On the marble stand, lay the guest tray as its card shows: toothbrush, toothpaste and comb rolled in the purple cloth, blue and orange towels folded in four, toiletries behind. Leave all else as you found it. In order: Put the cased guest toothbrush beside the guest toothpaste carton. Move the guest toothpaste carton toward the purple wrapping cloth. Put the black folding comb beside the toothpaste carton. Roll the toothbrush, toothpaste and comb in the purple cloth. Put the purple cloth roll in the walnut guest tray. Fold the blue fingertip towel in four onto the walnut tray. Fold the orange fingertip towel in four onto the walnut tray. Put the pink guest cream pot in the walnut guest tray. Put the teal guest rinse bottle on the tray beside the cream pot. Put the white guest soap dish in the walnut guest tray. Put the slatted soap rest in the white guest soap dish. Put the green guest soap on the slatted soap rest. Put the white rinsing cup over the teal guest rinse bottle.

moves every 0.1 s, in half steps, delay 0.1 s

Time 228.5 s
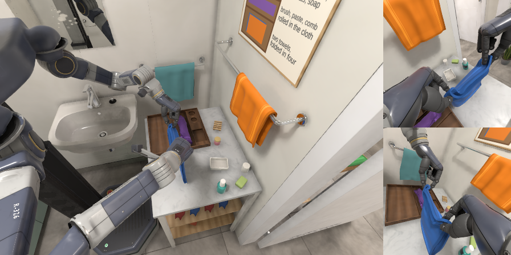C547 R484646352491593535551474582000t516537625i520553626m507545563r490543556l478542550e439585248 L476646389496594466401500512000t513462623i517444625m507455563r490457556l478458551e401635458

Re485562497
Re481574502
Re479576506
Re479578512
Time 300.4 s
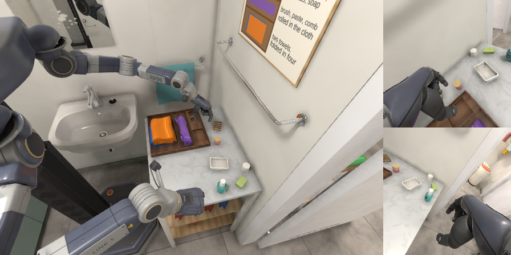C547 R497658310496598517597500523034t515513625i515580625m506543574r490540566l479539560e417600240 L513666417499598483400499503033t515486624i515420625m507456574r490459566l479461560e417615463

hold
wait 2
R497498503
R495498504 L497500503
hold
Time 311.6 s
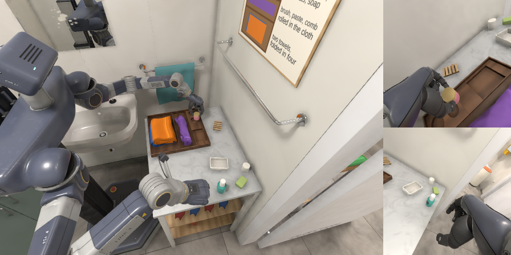C547 R502658317496598517597500523034t515513625i515580625m506543574r490540566l479539560e424621245 L505690454500599483400500503018t515475624i516430625m507455563r490457556l478458551e403656484

L485522517
L490522510
L495516504
L497506503
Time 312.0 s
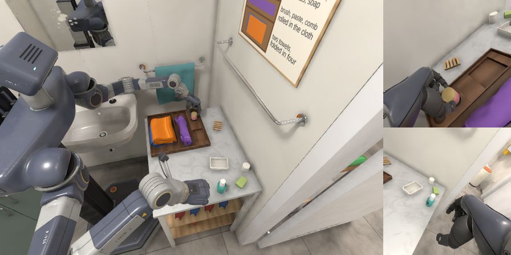C547 R502658317496598517597500523034t515513625i515580625m506543574r490540566l479539560e425621245 L502695458499598483400500503018t515475624i516430625m507455563r490457556l478458551e401659484

L498500501
hold
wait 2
Lt502490498
hold
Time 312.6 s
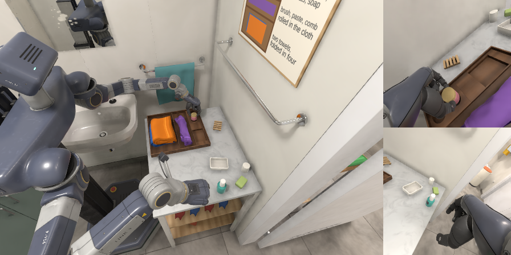C547 R502658317496598517597500523034t515513625i515580625m506543574r490540566l479539560e424621245 L502696458500598483400500503018t515475624i516430625m507455563r490457556l478458551e401659484

L497500500
L497502500
L498504501
L498506501
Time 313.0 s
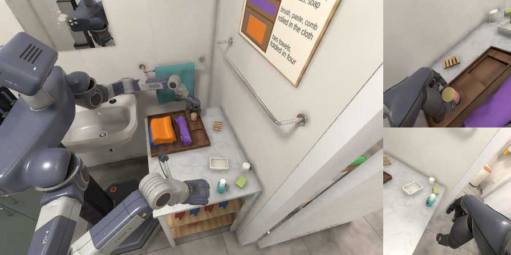C547 R502658317496598517597500523034t515513625i515580625m506543574r490540566l479539560e424621245 L502696458500599483400500503018t517475624i516430625m507455563r490457556l478458551e401659483

L499508498
L497508500
L497506500
L497506500
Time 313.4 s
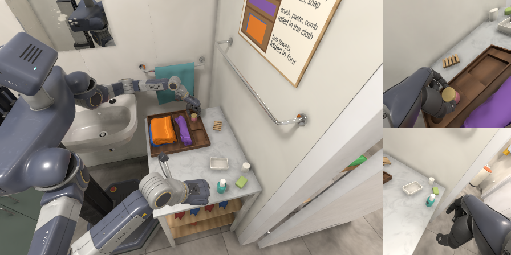C547 R502658317496598517597500523034t515513625i515580625m506543574r490540566l479539560e424621245 L502698458500598483400500503018t517475624i516430625m507455563r490457556l478458551e400660483

L497506500
L498506501
hold
hold
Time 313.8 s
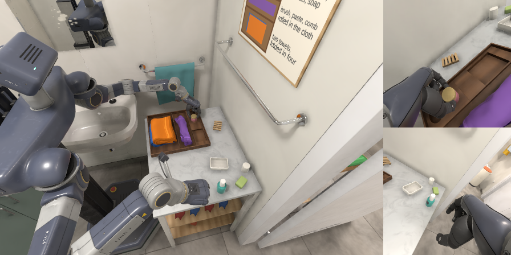C547 R502658317496598517597500523034t515513625i515580625m506543574r490540566l479539560e424621245 L502700458499598483400500503018t517475624i516430625m507455563r490457556l478458551e400661483

L499500498
hold
hold
hold
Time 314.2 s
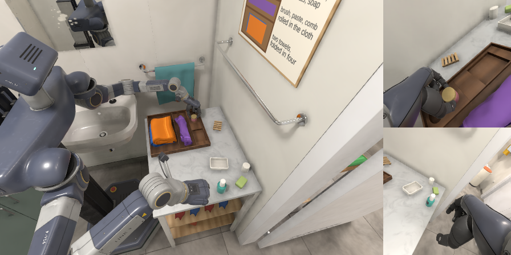C547 R502658317496598517597500523034t515513625i515580625m506543574r490540566l479539560e424621245 L502700458500599483400500503018t517475624i516430625m507455563r490457556l478458551e400661483

hold
hold
L497500500
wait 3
Lt500495499i500505499
Lt501500500i500501500
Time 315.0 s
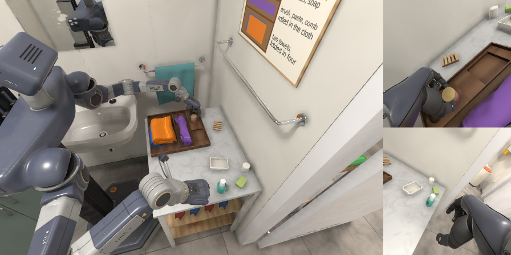C547 R502658317496598517597500523034t515513625i515580625m506543574r490540566l479539560e424621245 L502700458500599483400500503018t516476624i515430625m507455563r490457556l478458551e400661483

Lt500502500i500498500
Lt500503500i500497500
Lt499503500i500496500
Lt499506500i500496500m500501503r500501502l500501501
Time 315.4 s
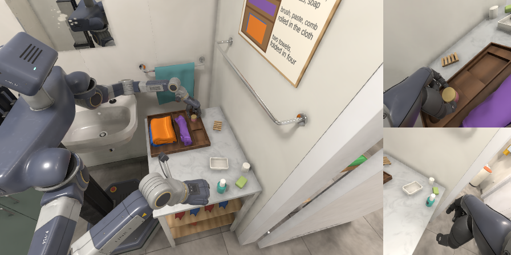C547 R502658317496598517597500523034t515513625i515580625m506543574r490540566l479539560e424621245 L502700458500598483400500503023t517479624i515426625m507455563r490457556l478458551e400661483

Li500497500m500501506r500503503l501503503
Lt499504500i500498500r500502506l500501504
Li500498500m500500506r500501504l500501503
Lm500500506r500500503l500500506
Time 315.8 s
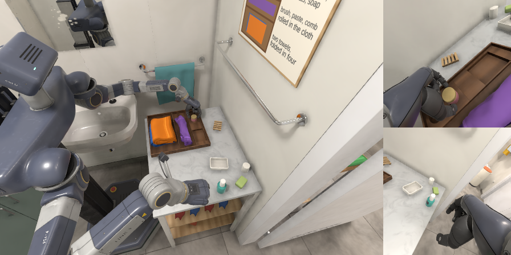C547 R502658317496598517597500523034t515513625i515580625m506543574r490540566l479539560e424621245 L502700458500598483400500503029t516484624i515423625m507456569r490460561l478460554e400661483

Lr500500502
Lr500500502
Lr500500502
Lm500500501r500500502
Lr500500502
R499498498 L498490501r500500502
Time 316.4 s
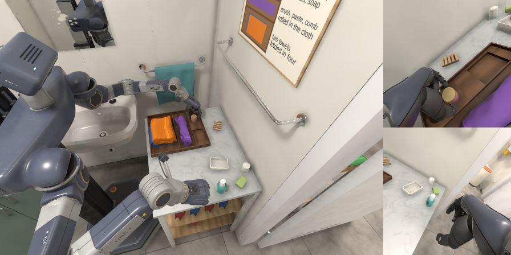C547 R502658317496598517597500523034t515513625i515580625m506543574r490540566l479539560e424621245 L502700458500599483400500503030t515484624i515422625m507456574r490460565l478460559e400661483

R499498496 L498474501
R500500490 L499456498e508474509
R500500484 L499446498l501501500
R502500478502502499500 L500446490
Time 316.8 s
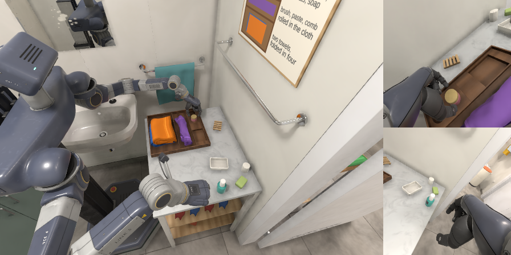C547 R502658316496598517597500523034t515513625i515580625m506543574r490540566l479539560e424622245 L502694458500599483400500503030t515484624i515422625m507456574r490460566l478460559e401657484

R505500471504504499500 L504450476497500500500
R508502465506506498500 L510456456494498499500
R508504462510508497500 L517462435493496501500e535480492
R509504460512510496500 L520466417493494501500e544478488
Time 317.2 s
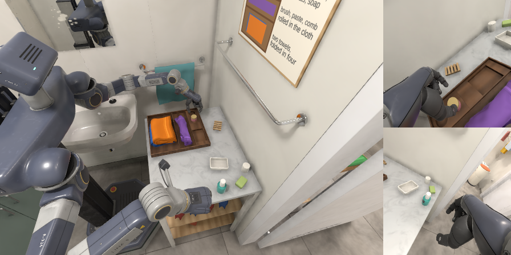C547 R504659309498598521598498519034t515513625i515580625m506543574r490540566l479539560e419627243 L504683451500598480400500502030t515484624i515422625m507456574r490460566l479461559e407653484

R510506458515512496500 L523470407493494501500e551484480
R510506461515512496500 L523476402492494499500e554488474
R508506465512512496500 L525480400492494499500e557488469
R506504469509510495500 L525486403492494499500e555492466
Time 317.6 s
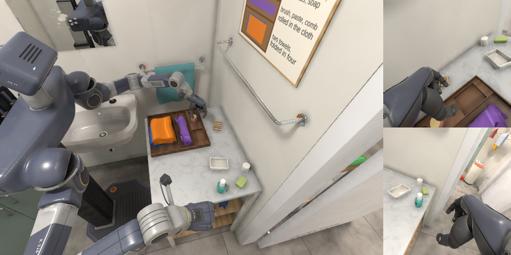C547 R507660301503595531599493510034t515513625i515580625m506543574r490540566l479539560e413633242 L510678430501597474400500497030t515484624i515422625m507456574r490460566l479461559e418649479

R504504476507508497500 L522492410492494499500e551494464
R505504481506506498500 L520496417493496498500e547496462
R505504483506504498500 L517496419494496499500e544494462
R503502485505504496500 L518496421494496499500
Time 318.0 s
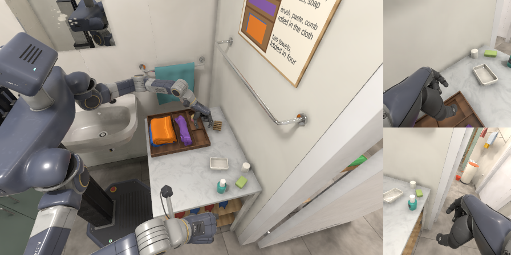C547 R509661296507593536599491504034t515513625i515580625m506543574r490540566l479539560e410637242 L515676410502595469400500493030t515484624i515422625m507456574r490460566l479461559e429648471

R503502485503504497500 L518496421494496499500
R503502485503504497500 L519496418494496499500
R504502486503504497500 L520496420494496499500e541490449
R503500487503504497500 L518496421495498497500e538488449
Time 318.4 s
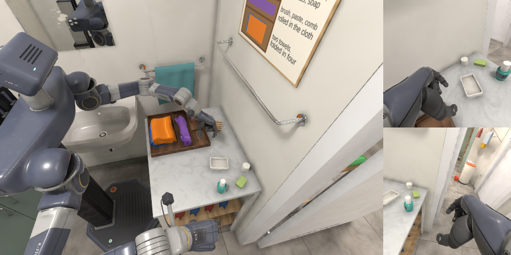C547 R510662292510592539599489501034t515513625i515580625m506543574r490540566l479539560e409639242 L520675392503594466400499491030t515484624i515422625m507456574r490460566l479461559e438646460

R502502490503502497500 L517498419495498497500
R502502490503502497500 L517498419494496499500
R502500490503502497500 L519496418494496499500
R502500493 L519496418496496498500e530488432
